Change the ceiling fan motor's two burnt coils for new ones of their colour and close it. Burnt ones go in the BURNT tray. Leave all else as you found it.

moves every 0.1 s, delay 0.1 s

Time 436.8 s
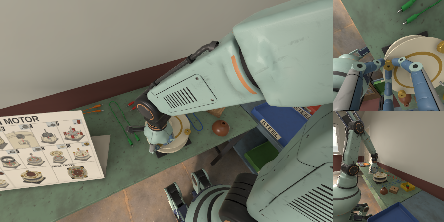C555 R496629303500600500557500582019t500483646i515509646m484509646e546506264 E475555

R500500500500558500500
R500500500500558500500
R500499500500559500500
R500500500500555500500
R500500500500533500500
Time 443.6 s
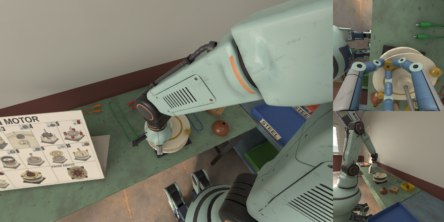C555 R496629303500600501505499600019t500482646i515509646m485509646e546506264 E475555

R500500499500558501500t500512494i486490492m515488490
R500500499500559501500
R499500499500558500500
R499500499500558500500
R499500500500558500500
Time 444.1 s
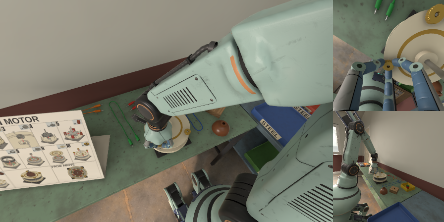C555 R497629303500600501586500551019t500482646i515509646m485509646e546506264 E475555

R499500500500558500500i486490492m514487491
R499500500500554500500
R499500500500534500500
R499500500500513500500
hold
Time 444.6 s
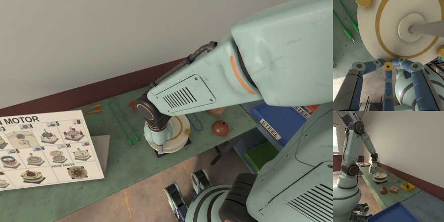C555 R497629303500600500591500459019t500482646i515508646m485508646e546506264 E475555

hold
Rt500510496i489493495m510490494
R499500500500495501500t500503498i496497498m504497498
R499500500500474501500t500499500i501500500m499500500
R499500500500452500500t500497500i503501500m497502500
R499500500500442500500t500496500i504502500m496502500
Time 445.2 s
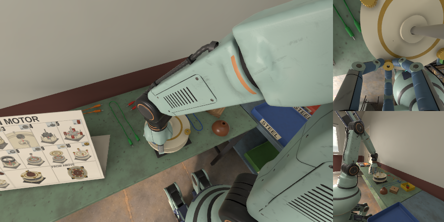C555 R497629303499600500594501465020t500481646i516509647m485508646e546506264 E475555

R500500500500442500500t500496500
R500500500500441500500t500498500m497502500
R500500500500440500500i502501500
R500500500500441500500t500499500m498501500
R500500500500441500500m499501500
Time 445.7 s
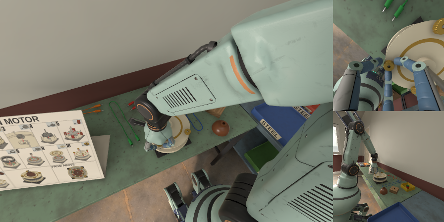C555 R496629303500600500567500574030t500477646i520511647m480511646e546506264 E475555

R500500500500441500500m499501500
R500500500500442500500
R500500500500441500500t500500501
R500500500500441500500
R500500500500441500500
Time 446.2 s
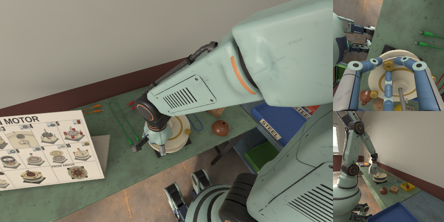C555 R496629303499600501463499593033t500476646i521512647m479512647e546506264 E475555

R500500500500440500500
R500500500500441500500
R500500500500441500500
R500500500500441500500
R500500501500442500500
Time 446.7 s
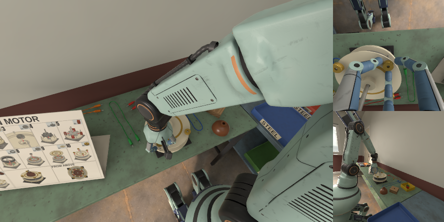C555 R496629303499600500400499507033t500476647i521512647m479512647e546506264 E475555

R500500501500442500500
R500500500501441500500
R500500499501441500500
R500500499500440499500
R500500500500442499500
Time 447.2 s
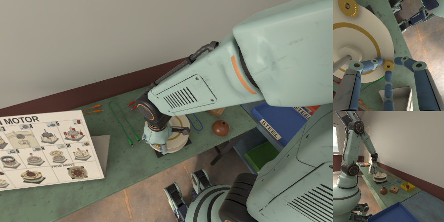C555 R496629303499600501450500413033t500476647i521512647m479512647e546506264 E475555

R500500501500441500500
R500500500500441501500
R500500500500446500500
R501500500500466500500
R500500500500488500500
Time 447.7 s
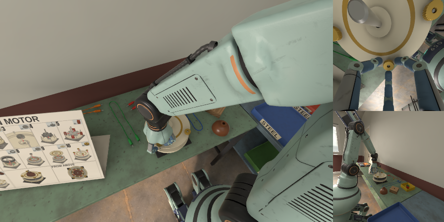C555 R496629303500600501553501415033t500476647i521512647m479512647e546506264 E475555

hold
hold
hold
Rt500506500i495498500m504498500
hold
Rt500506500i495497500m504498500
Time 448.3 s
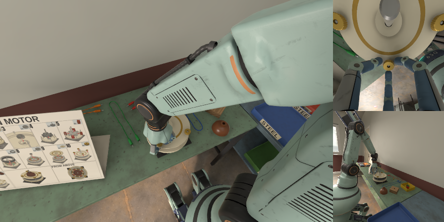C555 R496629303500600501562501421031t500477647i521512647m479512647e546506264 E475555

R500500500500502500500t500506500i495497500m504497500
R500500500500505500500t500501500i500499500m504497500
R500500500500511500500t500500499m504497500
R500500500500529500500t500506497i494496497m504498498
R500501500500548500500t500511495i487493494m509494495
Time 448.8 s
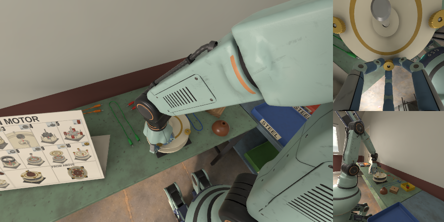C555 R496629303500600501555501416023t500481648i518510647m484510647e546506264 E475555

R500501500500556500500t500514495i485492493m511492493
R500500500500558500500t500514494i484492492m512490492
R500500500500558500500t500515493i484491491m513489491
R500500500500558500500t500515493i483490491m514488491
R500500500500558500500
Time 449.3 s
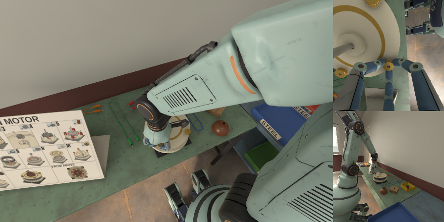C555 R496629303499600501458500409019t500483647i515509647m486510646e546506264 E475555

R500500499500558500500i484490491
R500500500500559500500
R500500500500558500500
R500500500500559501500
R500500500500559501500
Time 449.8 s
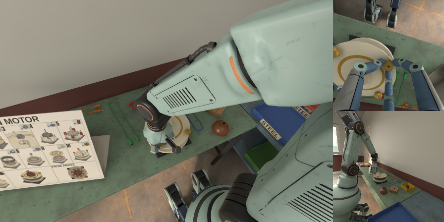C555 R496629303500600501400500496019t500483647i515509646m485509646e546506264 E475555

R500500500500558500500
R500500500500558500500
R500500500500559500500
R500500500500558501500
R500500500500558501500
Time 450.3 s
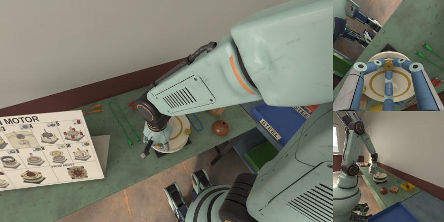C555 R496629303500600501452499588019t500483647i515509646m485509646e545506264 E475555

R500500499500558500500i485489491m514487491
R500500500500558500500
R500500500500558500500
R500500499500559500500
R500500499500558500500
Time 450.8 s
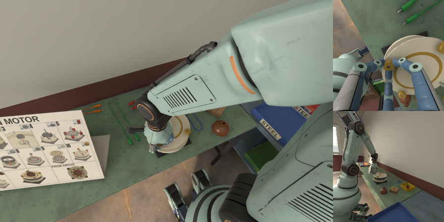C555 R496629303500600501556500583019t500483647i515509646m485509646e546506264 E475555

R500500500500559500500
R500500500500558500500
R500500500500558500500
R500500500500555500500
R500500500500534500500
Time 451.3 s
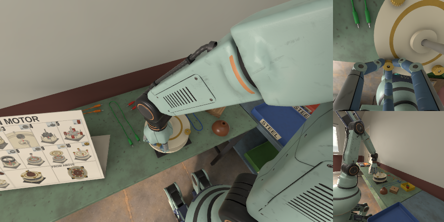C555 R497629303499600500599501488019t500483647i515509646m485509646e546506264 E475555

R500500500500512500500
Rt500513494i488490493m511488492
Rt500511495i491492495m509490494
hold
hold
Rt500506498i495496498m505495497
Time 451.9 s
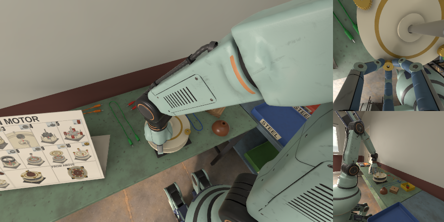C555 R497629303499600500591501458019t500482647i515509647m485509646e546506264 E475555

R499500500500495500500t500501500i499500500m501500500
R499500500500474500500t500498500i502501500m498501500
R500500500500453500500t500496500i504501500m497502500
R500501500500444500500t500493499i506502499m494503499
R500501499500441500500t500494499i505501499m495503500
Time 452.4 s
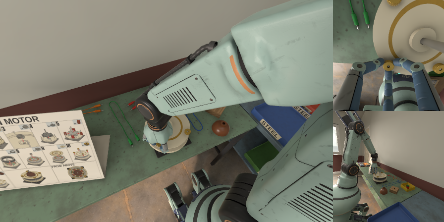C555 R496629303499600500600501505025t500479647i518511647m482510647e546506264 E475555

R500500500500440500500t500497499m497501500
R500500500500441500500i501500500
R500500500500441500500
R500500500500441500500
R500500500500441500500
